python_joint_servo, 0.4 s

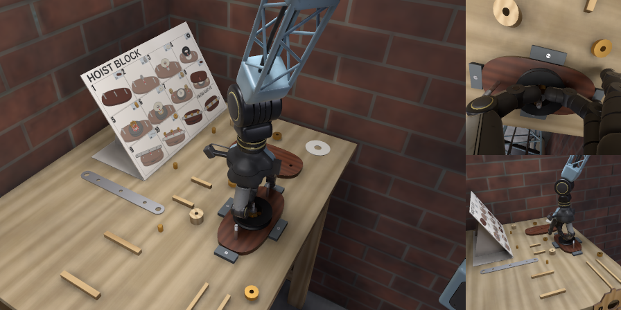R joints -44 45 -30 119 48 28 41, 587 187 38, 1 0 -100, 45 -89 1, 4, tips 0 -16 158, 30 100 175, 0 12 160, -30 98 175. Torso joints 621. Camera 160 645 688, 56 -54 -63, -68 -73 2
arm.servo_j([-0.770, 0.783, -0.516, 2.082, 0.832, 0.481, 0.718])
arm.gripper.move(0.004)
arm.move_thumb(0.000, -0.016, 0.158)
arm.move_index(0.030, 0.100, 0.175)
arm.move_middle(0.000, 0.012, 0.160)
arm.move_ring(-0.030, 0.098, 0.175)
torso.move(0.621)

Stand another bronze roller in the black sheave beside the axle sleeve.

arm.gripper.move(0.007)
arm.move_thumb(0.000, -0.017, 0.158)
arm.move_index(0.030, 0.099, 0.175)
arm.move_middle(0.000, 0.013, 0.160)
arm.move_ring(-0.030, 0.097, 0.176)
